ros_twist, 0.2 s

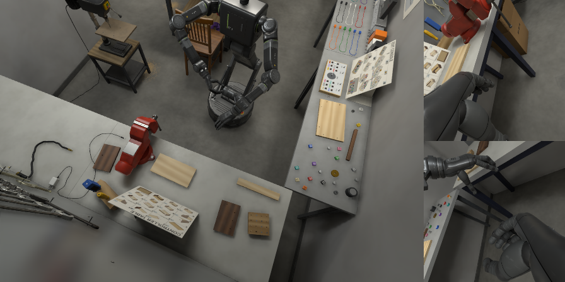R 423 128 116, -42 87 -27, 87 30 -39, 25, tips 15 27 124, 21 67 126, 4 67 125, -12 67 122, -28 69 109. L 638 298 85, 6 7 -100, -75 66 0, 96, tips 15 12 123, 21 -106 124, 4 -106 125, -13 -107 122, -28 -104 102. Base. Camera 1260 636 1380, -33 -24 -91, -57 82 -1

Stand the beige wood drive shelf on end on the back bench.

right_twist: {linear: {x: -0.013, y: 0.000, z: -0.030}, angular: {x: 0.16, y: 0.61, z: -0.31}}
right_gripper: {position: 0.026}
right_thumb: {thumb_x: 0.000, thumb_y: 0.000, thumb_z: 0.000}
right_index: {index_x: 0.000, index_y: 0.000, index_z: 0.000}
right_middle: {middle_x: 0.000, middle_y: 0.000, middle_z: 0.000}
right_ring: {ring_x: 0.000, ring_y: 0.000, ring_z: 0.000}
right_little: {little_x: 0.000, little_y: 0.000, little_z: 0.000}
left_twist: {linear: {x: -0.001, y: 0.000, z: -0.003}, angular: {x: 0.00, y: 0.00, z: 0.00}}
left_gripper: {position: 0.096}
left_thumb: {thumb_x: 0.000, thumb_y: 0.000, thumb_z: 0.000}
left_index: {index_x: 0.000, index_y: 0.000, index_z: 0.000}
left_middle: {middle_x: 0.000, middle_y: 0.000, middle_z: 0.000}
left_ring: {ring_x: 0.000, ring_y: 0.000, ring_z: 0.000}
left_little: {little_x: 0.000, little_y: 0.000, little_z: 0.000}
cmd_vel: {linear: {x: 0.000, y: 0.000}, angular: {z: 0.00}}
